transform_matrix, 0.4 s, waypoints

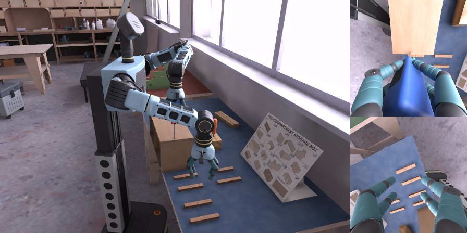R 466 -479 1115, 0 0 -100, -100 2 -1, 50, tips 19 -34 131, 19 33 131, -19 33 131, -19 -33 131. L 311 -129 1201, -4 -4 -100, 93 37 -5, 15, tips 21 14 128, 19 -17 130, -19 -16 130, -19 16 129. Base. Camera 474 -1276 1735, -12 89 -43, 99 14 -1
right matrix: -0.019 -1.000 0.005 0.466 -1.000 0.019 -0.002 -0.479 0.002 -0.005 -1.000 1.115; gripper: 0.050; thumb: 0.019 -0.034 0.131; index: 0.019 0.033 0.131; middle: -0.019 0.033 0.131; ring: -0.019 -0.033 0.131
left matrix: -0.368 0.929 -0.038 0.311 0.930 0.366 -0.039 -0.129 -0.023 -0.050 -0.999 1.201; gripper: 0.015; thumb: 0.021 0.014 0.128; index: 0.019 -0.017 0.130; middle: -0.019 -0.016 0.130; ring: -0.019 0.016 0.129
base: 0.000 0.000 0.000

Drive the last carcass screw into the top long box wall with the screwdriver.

right matrix: -0.019 -1.000 0.004 0.466 -1.000 0.019 -0.001 -0.479 0.001 -0.004 -1.000 1.115; gripper: 0.051; thumb: 0.019 -0.033 0.131; middle: -0.019 0.034 0.132; ring: -0.019 -0.034 0.131
left matrix: -0.358 0.933 -0.038 0.312 0.934 0.356 -0.039 -0.129 -0.023 -0.049 -0.999 1.190; gripper: 0.000; thumb: 0.017 -0.023 0.100; index: 0.020 0.035 0.076; middle: -0.018 0.035 0.076; ring: -0.018 -0.035 0.076
